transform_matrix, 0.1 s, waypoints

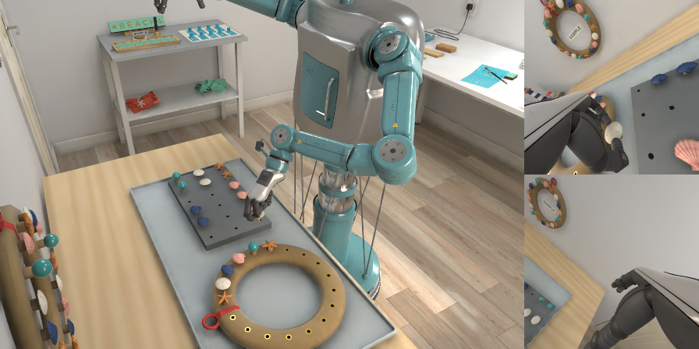R 490 -170 535, 0 0 -100, 100 0 0, 96, tips 15 -12 123, 21 106 124, 4 106 125. L 461 254 80, 2 -1 -100, -86 -51 -2, 17, tips 17 -24 107, 17 -68 108, 7 -44 65. Base. Camera 838 1033 820, -37 -73 -57, -89 45 0
right matrix: 0.000 1.000 0.001 0.490 1.000 0.000 -0.004 -0.170 -0.004 0.001 -1.000 0.535; gripper: 0.096; thumb: 0.015 -0.012 0.123; index: 0.021 0.106 0.124; middle: 0.004 0.106 0.125
left matrix: 0.508 -0.861 0.022 0.461 -0.861 -0.509 -0.006 0.254 0.016 -0.016 -1.000 0.080; gripper: 0.017; thumb: 0.017 -0.024 0.107; index: 0.017 -0.068 0.108; middle: 0.007 -0.044 0.065
base: 0.000 0.000 0.000

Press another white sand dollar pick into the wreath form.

right matrix: -0.001 1.000 0.000 0.489 1.000 0.001 0.000 -0.170 0.000 0.000 -1.000 0.534
left matrix: 0.527 -0.850 0.004 0.439 -0.850 -0.527 0.006 0.343 -0.003 -0.007 -1.000 0.080; gripper: 0.013; thumb: 0.017 -0.025 0.106; index: 0.018 -0.064 0.107
base: 0.001 0.001 0.000
